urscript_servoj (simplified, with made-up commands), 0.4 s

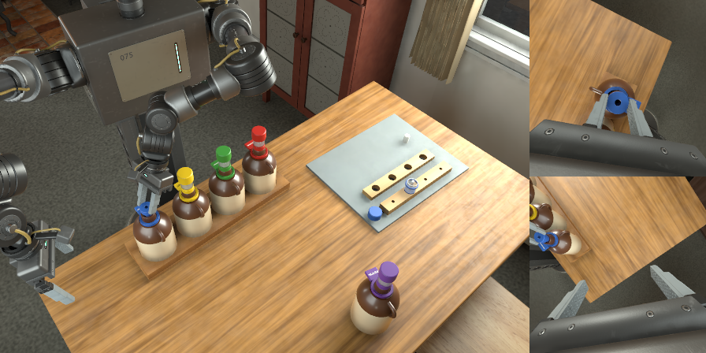R joints 127 39 -133 73 -69 42 -131, 601 -395 389, 6 25 -97, 97 -26 0, 110. L joints 104 -12 -105 104 -52 -8 -44, 399 -170 234, 14 -39 -91, -94 -34 0, 34. Torso joints 760. Base. Camera 1208 -290 1234, -55 34 -76, 52 85 0
right: servoj([2.2219, 0.6769, -2.3178, 1.2806, -1.2066, 0.7409, -2.2908])
right: rq_move(0)
left: servoj([1.8133, -0.2142, -1.8362, 1.8066, -0.9124, -0.1429, -0.7711])
left: rq_move(175)
set_torso([0.760])
set_base([0.000, 0.000, 0.0000])

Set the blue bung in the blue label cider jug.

right: servoj([2.2208, 0.6769, -2.3177, 1.2805, -1.2059, 0.7403, -2.2905])
left: servoj([1.8059, -0.2207, -1.8659, 1.8012, -0.8847, -0.1547, -0.7764])
left: rq_move(186)
set_base([0.000, 0.000, -0.0002])
